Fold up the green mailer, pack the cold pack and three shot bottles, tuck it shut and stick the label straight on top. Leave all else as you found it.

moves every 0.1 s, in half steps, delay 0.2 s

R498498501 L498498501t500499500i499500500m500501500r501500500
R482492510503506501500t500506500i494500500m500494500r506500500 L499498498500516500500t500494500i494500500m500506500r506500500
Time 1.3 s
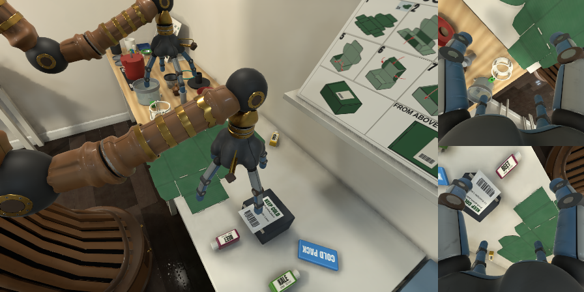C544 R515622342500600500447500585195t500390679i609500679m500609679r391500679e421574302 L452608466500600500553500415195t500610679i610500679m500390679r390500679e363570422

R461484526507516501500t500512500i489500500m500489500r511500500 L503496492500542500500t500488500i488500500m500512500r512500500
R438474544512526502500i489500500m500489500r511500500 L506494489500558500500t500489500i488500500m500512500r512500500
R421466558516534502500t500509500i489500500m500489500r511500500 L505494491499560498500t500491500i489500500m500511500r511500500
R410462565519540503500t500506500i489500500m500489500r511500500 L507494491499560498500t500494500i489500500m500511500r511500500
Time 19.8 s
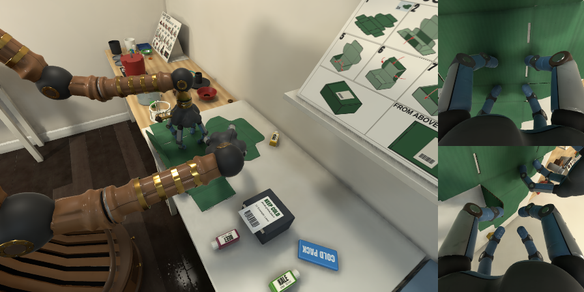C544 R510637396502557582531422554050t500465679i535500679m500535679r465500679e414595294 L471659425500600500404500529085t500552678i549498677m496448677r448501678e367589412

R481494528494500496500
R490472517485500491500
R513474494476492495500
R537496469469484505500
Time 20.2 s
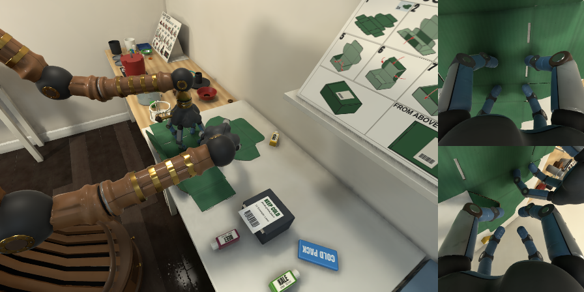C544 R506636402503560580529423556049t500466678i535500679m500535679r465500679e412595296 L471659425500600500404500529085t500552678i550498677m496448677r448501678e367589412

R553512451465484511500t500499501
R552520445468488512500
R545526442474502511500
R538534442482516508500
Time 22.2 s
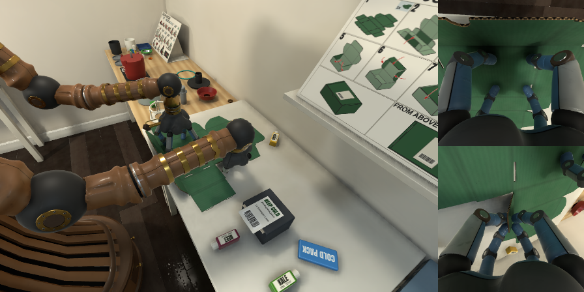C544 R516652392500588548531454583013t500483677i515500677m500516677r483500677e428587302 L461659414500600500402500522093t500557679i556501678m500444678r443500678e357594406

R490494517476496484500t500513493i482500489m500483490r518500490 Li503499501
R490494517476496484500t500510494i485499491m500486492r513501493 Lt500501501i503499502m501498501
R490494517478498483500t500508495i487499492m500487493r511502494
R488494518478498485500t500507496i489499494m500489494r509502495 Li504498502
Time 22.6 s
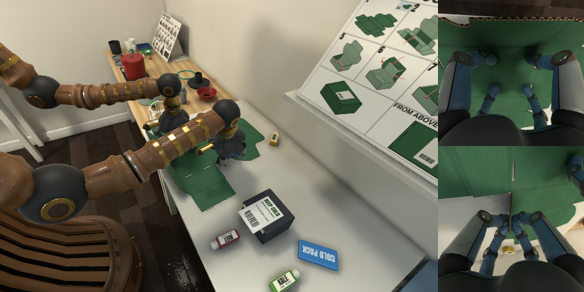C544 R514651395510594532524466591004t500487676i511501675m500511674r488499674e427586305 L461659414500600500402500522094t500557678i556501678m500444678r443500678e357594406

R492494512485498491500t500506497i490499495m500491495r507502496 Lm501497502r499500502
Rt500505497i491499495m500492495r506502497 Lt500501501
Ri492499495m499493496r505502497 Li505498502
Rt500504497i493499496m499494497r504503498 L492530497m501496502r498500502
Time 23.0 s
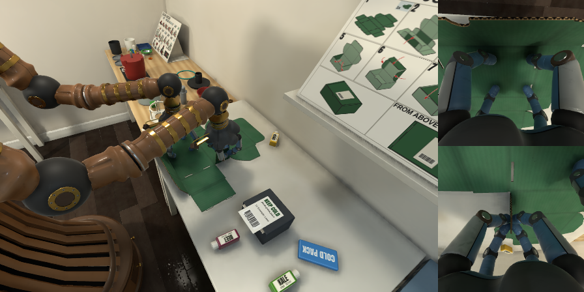C544 R512651397518596520520476595005t500487676i512500676m501512675r488499675e427586309 L461659414500600500402500522094t500557678i556501678m500444678r443500678e358594406

Rt500503498i494499497m499495498r502503499 Lt500501501i506498503
Rm500496498 Li506497503
Ri495499497r502503499
Rr502503499 Lm501495501r497500501
Li507497502
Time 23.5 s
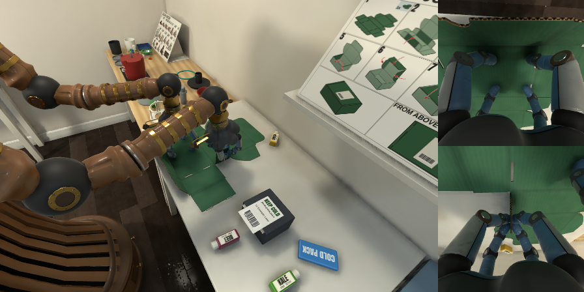C544 R512651397518596521520476595006t500486676i512500676m501512676r487499675e427586309 L461659414501600500402501522093t500557679i556501678m500444679r444500679e357594406

Rm499496498r501503500 Lt500502501
R498498501i495498497 Li508497503
R489490494504498498500t500503499 Lm501495502
R477480488508496499500r502504499 Li509497503
R468476481511496500500 Lm501494502r496501502
R462480477513498499500
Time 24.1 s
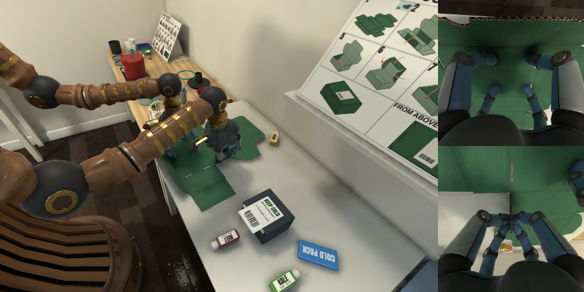C544 R511649397518596523519474595007t500486677i513500676m500512676r486499676e425587308 L461659414500600500402500522093t500557679i556501679m500444679r443500679e357594406

R458488474513498499500 Lt500503501
R455494471513496499500m500495497r504501498 Li510496502
R452504470513496499500 Lm501493501
R454512470511496500500 Li511496502
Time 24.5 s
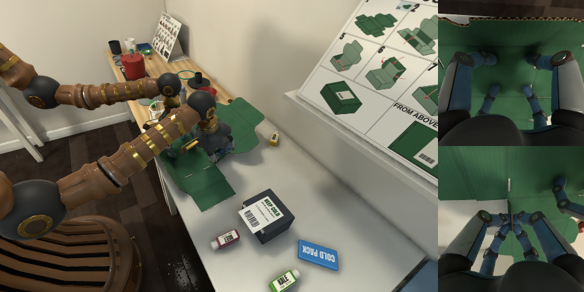C544 R503645392519593532516465592007t500486677i513501676m500513676r485502677e415593301 L461659414500600500402500522093t500557679i556501679m500444679r444500679e357594406

R456520473511496500500
R462526477511496500500 Lt500503500r495501501
R465530480511496500500 Li512496502
R473530483509496501500 Lt500504500m501493501
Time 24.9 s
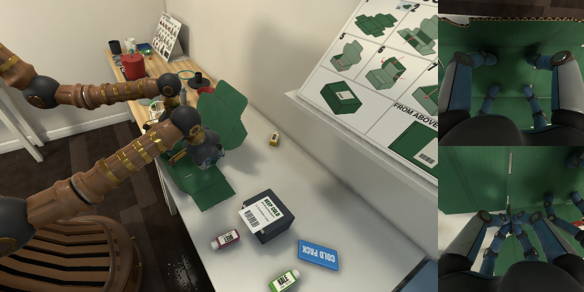C544 R495647386520589541513456589007t500486677i513501676m501513676r485501676e401599295 L461659414500600500402500522094t500557679i556500679m500443679r444500679e357594406

R483520492 Lr495502502
R492510497m497495497 Lt500504501i513496503m501493502
Lr494502502
Lm501493502
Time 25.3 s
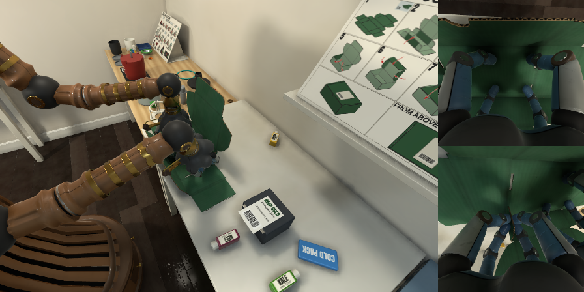C544 R491651384520586547511451587007t500486677i513501676m501513676r485500676e392602292 L461659414501600500402501522095t500557678i556500678m500443678r443500678e357594406

L493526499t500507501i517495502m501489501r490501502
L492502501t500514501i525495502m501482501r483501502
L490474511497500499500t500522500i533495500m501475500r475501501
L477448543484504489500t500515500i531499498m500481499r473501499
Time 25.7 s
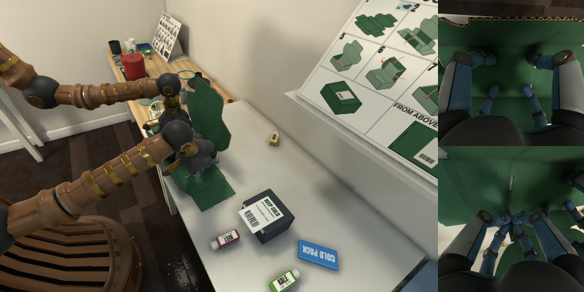C544 R491651384520586546511451587007t500487677i513501676m501513676r486500676e392602292 L461659414501600500403501522100t500560679i559499679m500440679r443500679e357594406

R496504500 L457432573472510480500t500506500i504503499m499495499r491500499
L444434587463514475500t500499500i491504500m499503500r502499499
L445438589462514473500i486503500m499506500r508499500
L459446581466518471500t500498500i491502500
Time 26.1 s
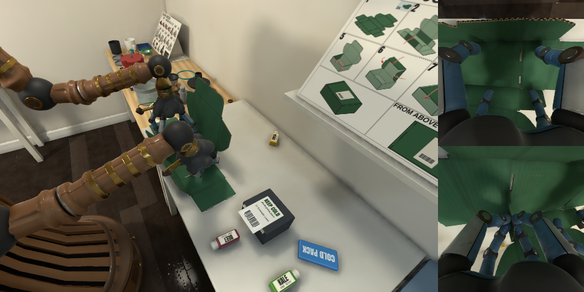C544 R491651384519586546511451587007t500487677i513501676m501513676r486500676e392602292 L455648424510598485405514526138t500577679i587497679m501420679r418501679e350597408

L470456567473526468500r503500500
L485468550480534463500
L494478537485538461500
Rt501501499i495497497m496495497r503503498 L499482533489538459500
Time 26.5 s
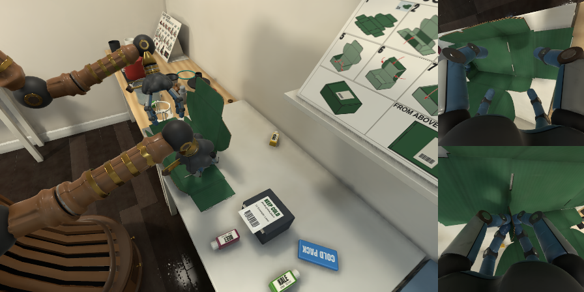C544 R490651384519587546511451587007t500487677i513501676m501513676r486500676e392602292 L448637439528588461417542535131t500575679i576500679m500425679r425500679e342598412

L499484533488538457500
L501484532488540457500
L500486530490536461500
L499490518494522476500
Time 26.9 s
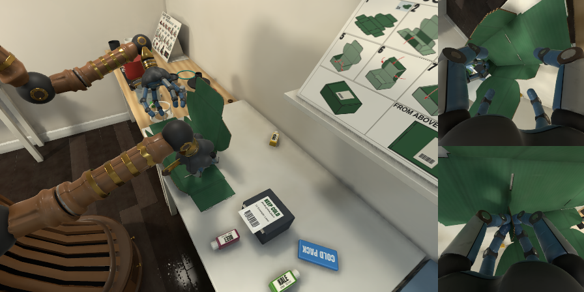C544 R490651384519587546511451587007t500486676i513501676m501513676r486500676e392602292 L448632446539572443448568551130t500575679i575500679m500425679r425500679e342597418

hold
L499498498
L499498498500498500500
hold
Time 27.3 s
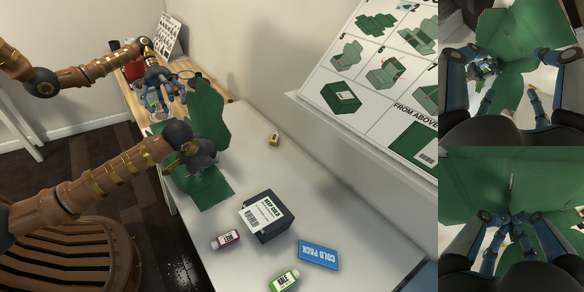C544 R490651384519587546511451587007t500486676i513501676m501513676r485500676e392602292 L448631449541564435466577554130t500575679i575500679m500425679r425500679e344595423

L499500498t500485500i512500499m500511500r490500500
Lt500483500i513500499
Lt500483500i513500499m500510500
Rt501501499i495496497m495495497r504504498 Lt500489499i513500498m500509500
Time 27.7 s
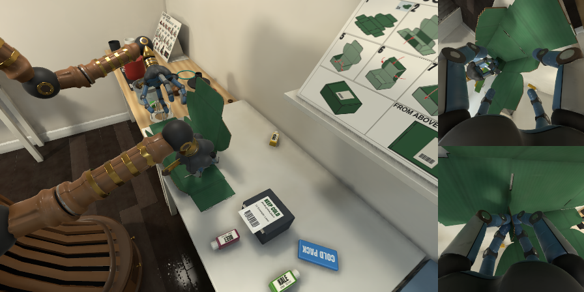C544 R490651384519587546511451587007t500486676i513501676m501513676r485500676e392602292 L448630449541564435466577554119t500568679i580500679m500429679r421500679e344595423

Lt500493500i513500498m500508501
Li513500498m500508501
Li513500497m500508500
Li513500497m500509500
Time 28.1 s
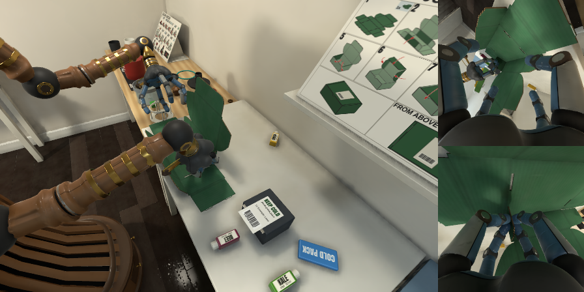C544 R490651384519587546511451587007t500486676i513500676m501513676r486500676e392602292 L448631449541564435466577554093t500553679i596500677m500440679r415500679e344595423

Li513500496m500509499
Li512500496
Li512500495
Li512500495
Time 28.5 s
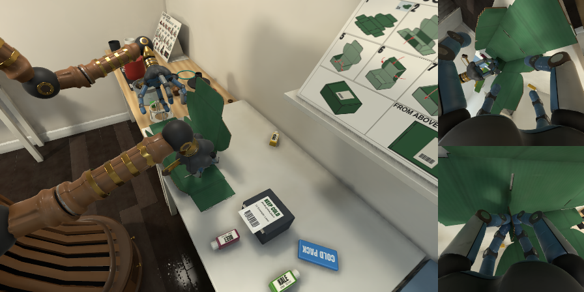C544 R490651384519587546511451587007t500486676i513500676m501513676r486500676e392602292 L448631449541564435466577554082t500552679i611500673m500450679r415500679e344595423

Li511500495
Rt501501500m494495497 Li509500496
Li507500497
L498498496i506500497
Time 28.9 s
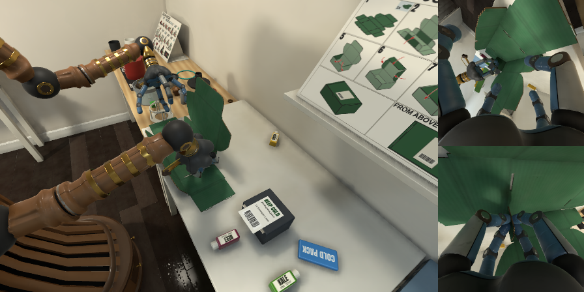C544 R490651384519587546511451587007t500486676i513500676m501513676r486500676e392602292 L448631449541564435466577554081t500552679i625500668m500452679r415500679e344595423

Li505500498
L498500496i505500498
Li504500498
Li505500497
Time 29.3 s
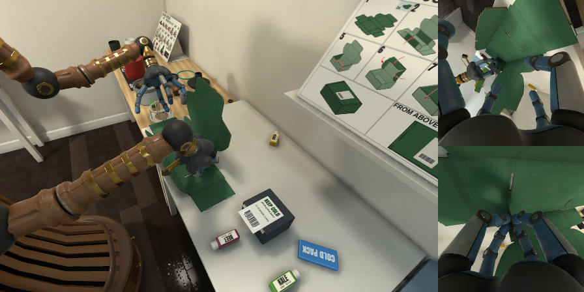C544 R490651384519587546511451587007t500486676i513500676m501513676r485500676e392602292 L448630449541564435466577554080t500552679i633500664m500452679r415500679e344595423

hold
L509508490
L522526475i502500499
L534542457499500503500
L538550442496500506500
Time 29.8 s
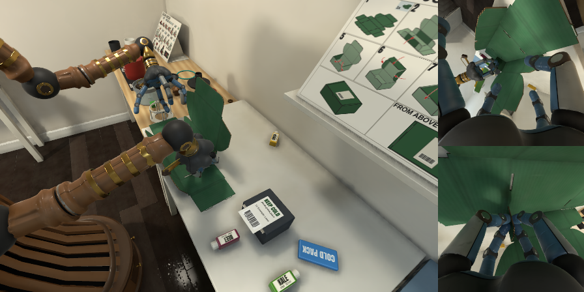C544 R490651384519587546511451587007t500486676i513500676m500513676r485500676e392602292 L449631448541564435466577554081t500552679i637500662m500452679r415500679e344595423

L535552435495500509500
Rt501501500i495495498r504505498 L527550432495500509500
Rt501501500 L513546440497500508500
Rt501501500 L495540454498498505500
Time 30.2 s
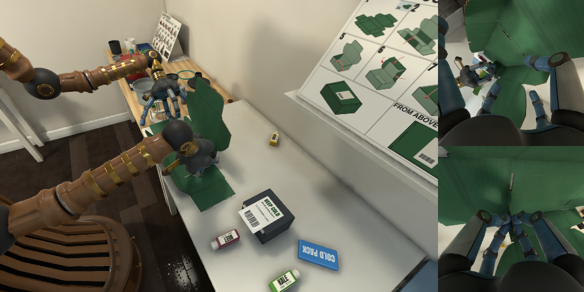C544 R490651384519587546511451587007t500486676i513500676m501513676r486500676e392602292 L457642437538564433463577552081t500552679i639500661m500452679r415500679e347595421

Rt501501499 L488532472499498503500
Rt501501499 L490528487
Rt501501499 L495524493t500507501r501500500
Rt501501499 Lt500516503r503500500
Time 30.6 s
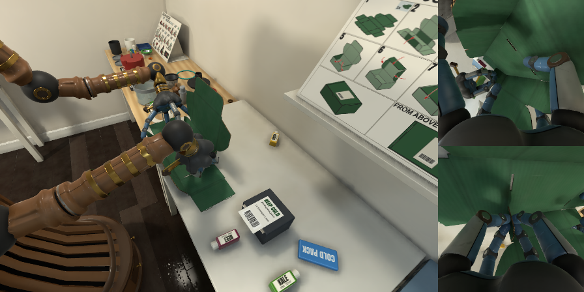C544 R490651384519587546511451587007t500486677i513500676m501513676r485500676e392602292 L458651427535564431459576550076t500548678i639500661m500452679r414500679e347596417

Rt501501500 Lt500523505r504500500
Rt501501500
Rt501501500i495496497 Lt500523505r505500500
Rt501501500 Lt500524505
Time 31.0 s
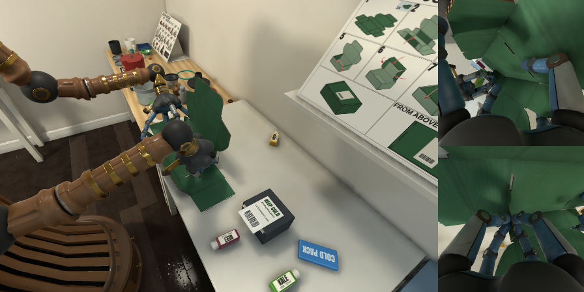C544 R490651384519587546511451587007t500486676i513500676m500513676r485500676e392602292 L458652427535565432459576551071t500542675i639500661m500452679r415500679e347596417

Rt501501500 Li491500507
Rt501501499 Li488500508r505498500
Rt501501499 Lt500524505i488500507
Rt501501499 Li488500507r504497500
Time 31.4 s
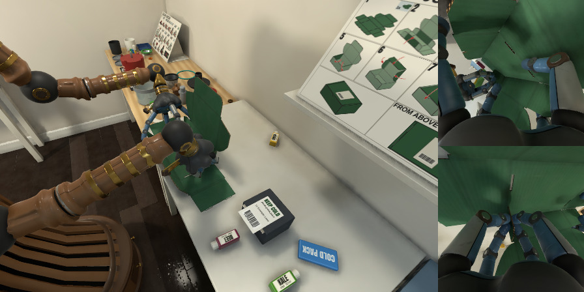C544 R490651384519587546511451587007t500486677i513500676m501513676r485500676e392602292 L458652427535565433459575551072t500544675i636500664m500452679r415501679e347596417

Rt501501500 Li488500507r504496501
Rt501502500m494496498r504506498 Li488501506r504495501
Rt501502500 Li488501506r503496501
Rt501501500 Li488501506
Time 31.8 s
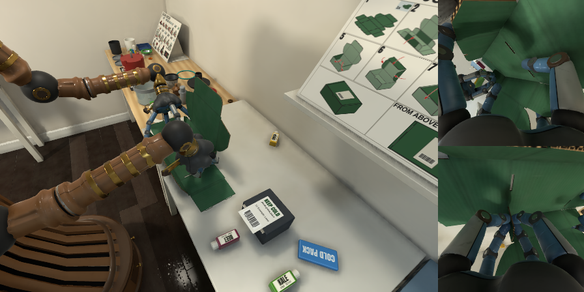C544 R490651384519587546511451587007t500486677i513500676m501513676r485500676e392602292 L458652427535565432459575551072t500544675i626500670m500452679r415499679e347596417

Rt501501499m494495497
Rt501501499
Rt501501499
Rt501501499 Lt500512505r500504499
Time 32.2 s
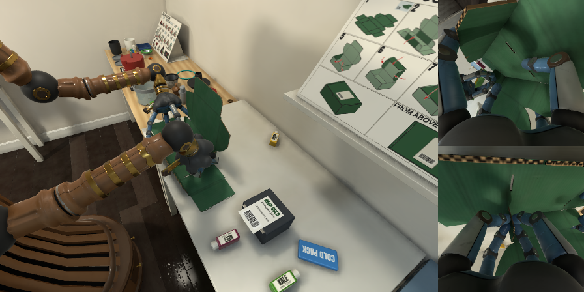C544 R490651384519587546511451587007t500486677i513500676m501513676r485500676e392602292 L458652427535565432459575551073t500544675i619500673m500452679r415498679e347596417

Rt501501500 Lt500515505r500506499
R500500500500500500500t501501500 Lt500517505r501508499
Rt501501500 Lt500522505r502506499
Rt501501499r505505497 Lt500524505r503502500
Rt501501499 Lr504497501
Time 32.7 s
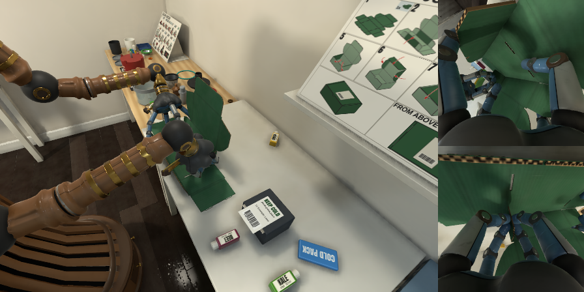C544 R490651384519587546511451587007t500486677i513500676m500513676r485500676e392602292 L458652427534565432459575551072t500543676i618499674m500452679r414503678e347596417

R500500500500500500500t501501499
Rt501501500
Rt501501500
R497500499t501501500
Rt501501500i496497498m496497499r503504499
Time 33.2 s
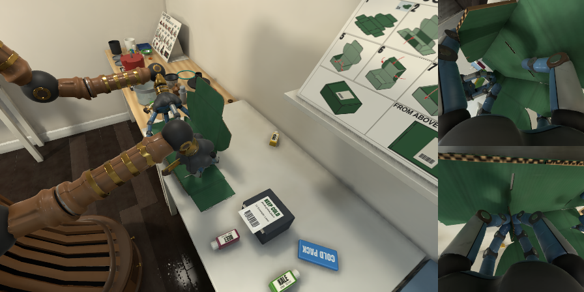C544 R491651384520587546511452587007t500486676i512500676m500513676r485500676e392602292 L458652427534565432459575551073t500544676i618499674m500452679r414503678e347596417

Rt500500499i499499500m499499500r501501500 L494516492501500493500
Rt500499500i501500500m500501500r499500500 L491514489503500488500
Rt500498500i501500500r498500500 L489514490504500485500t500510503r501496500
R501494497500500504500t500498500i502499500m499502500r497500500 L489516490505500487500t500515505r503493500
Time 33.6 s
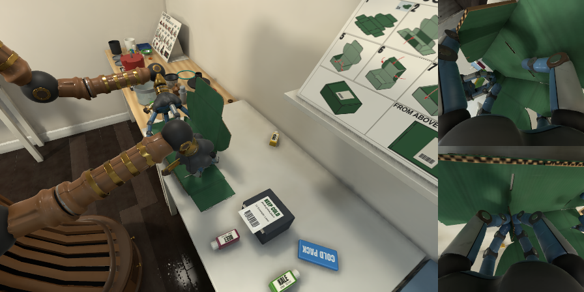C544 R490651384520587546511452587008t500486677i513500676m501513676r485500676e392602292 L458652427535565433460575552072t500544676i618499674m500452679r414503679e346596417

R504472494493496520500t500497500i503499500m499503500r497500500 L492514491502500490500t500518505r506491500
R507448486486492534500t500492500i508499500m499508500r492500500 Lt500523505i495502502r510491500
R510432474481492541500t500484501i515500501m499516501r486500502 Lt500524505i493501503r513492501
R506432458476498541500t500479501i520500502m500520502r480500502 Li492501503r513494501
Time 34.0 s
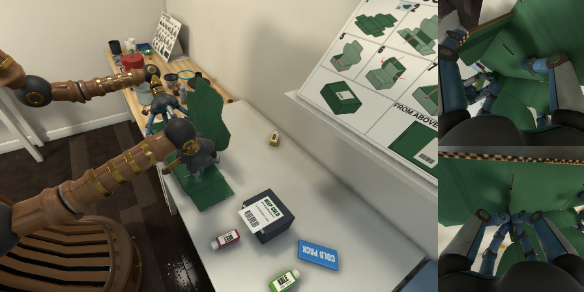C544 R490649383514589544513454588013t500483677i515500677m501515676r483500676e396601293 L457652426540566436465575555071t500542676i616499675m500452679r411500678e342598413

R494456426472516527500t500480501i522500502m500522502r478500502
R483484399467530510500t500484501i520500501m500519502r481500501
R476500393468534501500i513500501r488500501
R479502400469532498500
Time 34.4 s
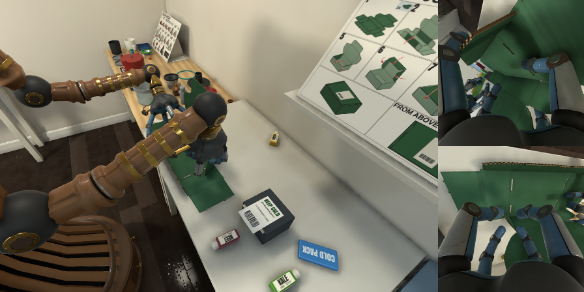C544 R491637373491595529525474593053t500462678i534500678m500534678r465500678e413595295 L457652426540565436465576555071t500543676i611500677m500452679r414496679e342598413

R485502419474526500500
R490502441480520500500
R495500469i501500500
R496500491
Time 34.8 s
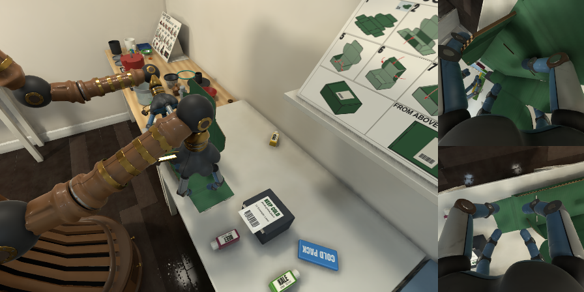C544 R487637351496599510546493588074t500453679i546500679m500546679r453500679e405598292 L457652426541565436465576555072t500544676i610500677m500452679r415496679e342598413

hold
R498500501498500501500
Ri509500500m500508500
Ri511500502m500511502
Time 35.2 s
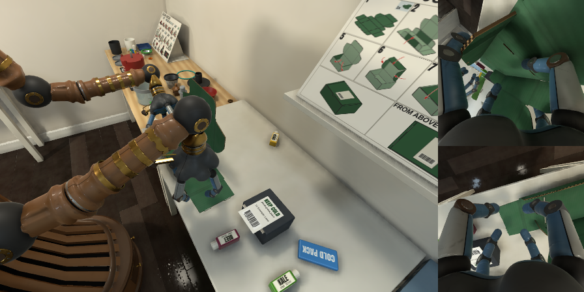C544 R486637347497600506550496587074t500453679i547500679m500547679r453500679e403599291 L457652426540565436465576555072t500544676i610500677m500452679r415496679e342598413

Ri511500502m500511502
Ri511500501m500511501
Ri509500500m500509500
Ri509500499m500509499
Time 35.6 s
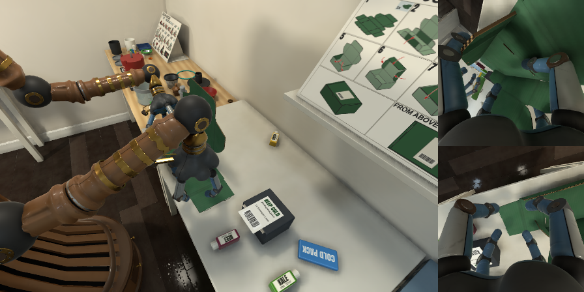C544 R486637347496600506550497587083t500453679i556500680m500556680r453500679e404599292 L457652426540565436465576555072t500544676i610500677m500452679r415496679e342598413

Ri509500499m500509499
Ri509500499m500509499
Ri509500499m500509499
Ri508500499m500508499
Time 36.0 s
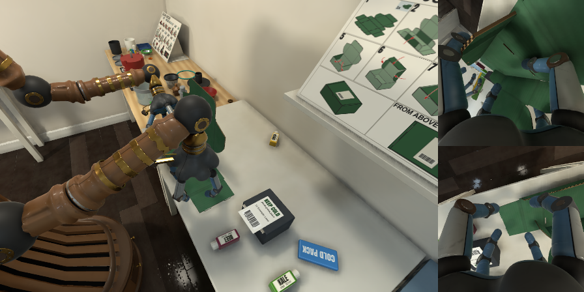C544 R486637347496600506550497587094t500453679i567500680m500566680r453500679e404599292 L457652426540565436465576555072t500544676i610500677m500452679r415496679e342598413

hold
hold
Ri501500500
Lt500513504i492500502r500506500
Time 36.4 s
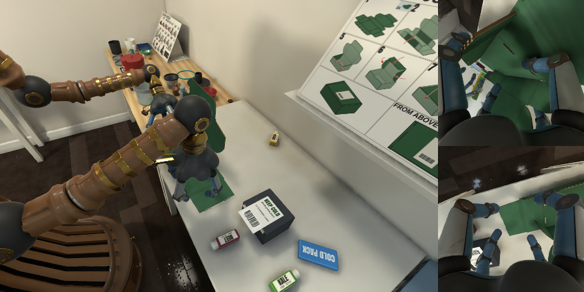C544 R486637347496600506550497587103t500453679i576500679m500576679r453500679e404599292 L457652426540565436465576555072t500544676i610500677m500452679r415496679e342598413

Lt500518505i489500503r500509500
Lt500521505i487500504
Lt500524505i487501503r505508500
Li488502503r509505500
Lt500524505i493502501r512501501
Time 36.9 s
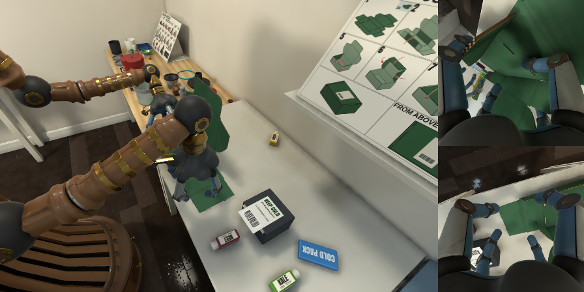C544 R486637347496600506550497587104t500453679i577500679m500577679r453500679e404599292 L457652426540565436466576555072t500544676i603499679m500452679r411502678e342598413

hold
hold
hold
hold
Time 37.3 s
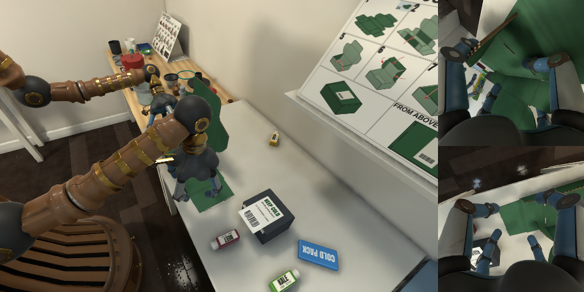C544 R486637347496600506550497587104t500453679i577500679m500577679r453500679e404599292 L457652426540565436466576556073t500545676i594501681m500452679r412504679e342598413

hold
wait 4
Lt500510504i501499498r503495500
Lt500515505i504498497r505492500
Lt500518505i504497497r507491500
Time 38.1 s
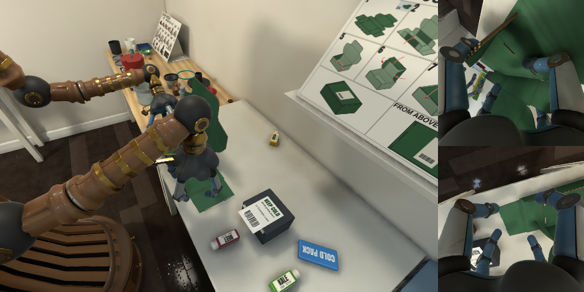C544 R486637347496600506550497587104t500453679i577500679m500577679r453500679e404599292 L457652426541565436466576556073t500545676i594501681m500452679r413503679e342598413

Lt500524505i503497497r510492500
Lt500524505i498499499r512494500
Li492501501r513497501
hold
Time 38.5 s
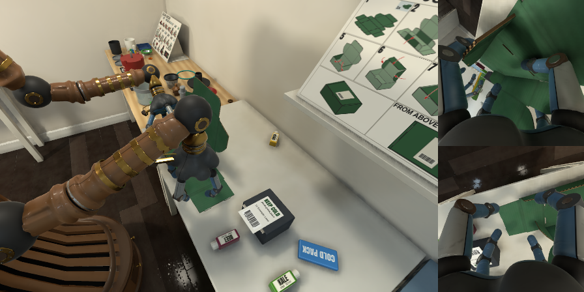C544 R486637347496600506550497587104t500453679i577500679m500577679r453500679e404599292 L457652426541565436465576555070t500542675i598498677m500452679r413498678e342598413

hold
Lt500512504i492502502r499504500
Lt500518505i491503502r497506500
Lt500521505i491504502r496508500
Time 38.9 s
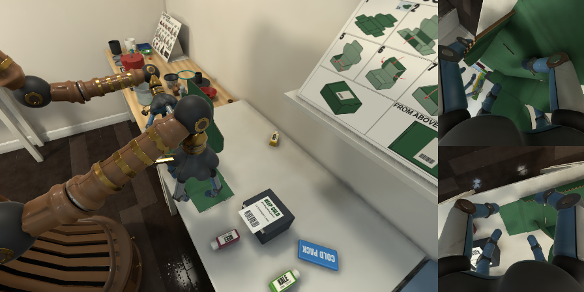C544 R486637347496600506550497587104t500453679i577500679m500577679r453500679e404599292 L457652426541565436465576555072t500544676i595499677m500452679r417497679e342598413

Lt500524505i491505502r500509500
Li490504502r507506501
Lt500524505r512502501
hold
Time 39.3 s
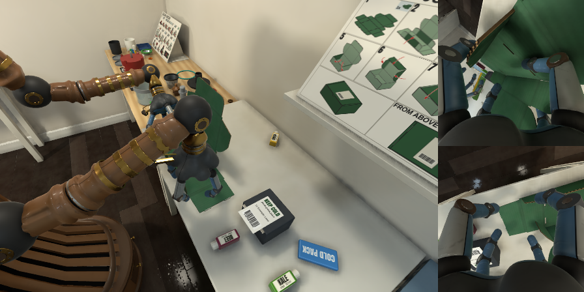C544 R486637347496600506550497587104t500453679i577500679m500577679r453500679e404599292 L457652426541565436466576556072t500544676i591501679m500452679r409503678e342598413

hold
hold
hold
hold
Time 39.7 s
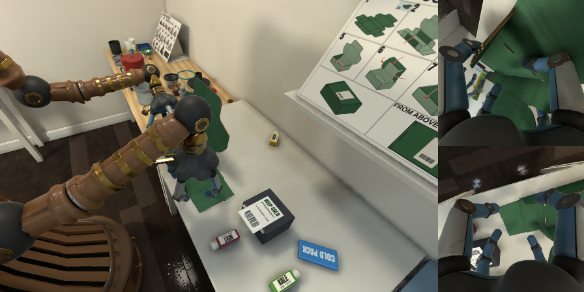C544 R486637347496600506550497587104t500453679i577500679m500577679r453500679e404599292 L457652426540565436466576556073t500545676i588502680m500452679r412505679e342598413

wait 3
R495534498500502500500 L496516495498500496500
R493568499 L493516494499500494500
R498580501 L493516494501500493500
R509570507 L493516494501500493500
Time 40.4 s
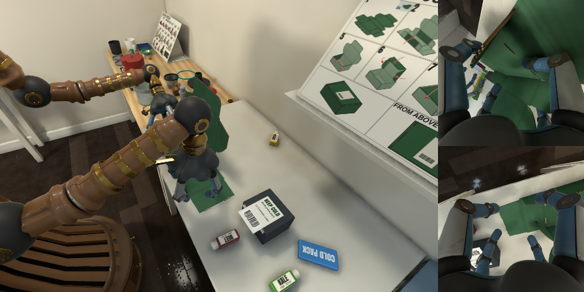C544 R486640347496600506550497586104t500453679i577500679m500577679r453500679e403599291 L457652426541565436466576556073t500545676i587502680m500452679r412505679e342598413

R523542514
R537512521
R542496528501498497500
R536494533501490497500
